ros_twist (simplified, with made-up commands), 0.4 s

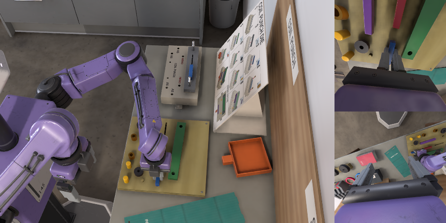R 346 -101 354, 0 1 -100, 1 100 1, 94. L 461 98 16, 0 0 -100, 99 11 0, 12. Base. Camera 677 -423 1148, -18 56 -81, 97 23 -6

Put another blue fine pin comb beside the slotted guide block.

right_twist: {linear: {x: 0.000, y: 0.000, z: 0.000}, angular: {x: 0.00, y: 0.00, z: 0.00}}
right_gripper: {position: 0.094}
left_twist: {linear: {x: 0.000, y: 0.000, z: 0.032}, angular: {x: 0.00, y: 0.00, z: 0.00}}
left_gripper: {position: 0.000}
cmd_vel: {linear: {x: 0.000, y: 0.000}, angular: {z: 0.000}}
